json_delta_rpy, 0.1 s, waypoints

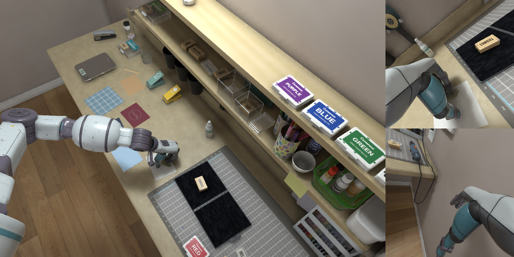R 360 -126 76, 0 0 -100, 100 0 0, 119, tips 21 -14 152, 30 130 154, 6 130 155. L 301 704 23, -9 -7 -99, -75 -65 11, 29, tips 21 -4 153, 29 -53 143, 7 -54 141. Camera 552 147 1173, -12 55 -83, 98 19 -2

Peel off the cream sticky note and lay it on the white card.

{"right": {"position": {"x": 0.5, "y": 0.4, "z": 0.2}}, "left": {"position": {"x": -0.8, "y": 0.0, "z": -2.6}, "rotation": {"roll": 0.1, "pitch": 0.1, "yaw": 0.0}, "grip": 0.33, "thumb": {"thumb_x": -3.1, "thumb_y": 12.1, "thumb_z": -0.5}, "index": {"index_x": 0.0, "index_y": 1.5, "index_z": 1.0}, "middle": {"middle_x": 0.0, "middle_y": 0.5, "middle_z": 0.6}}}
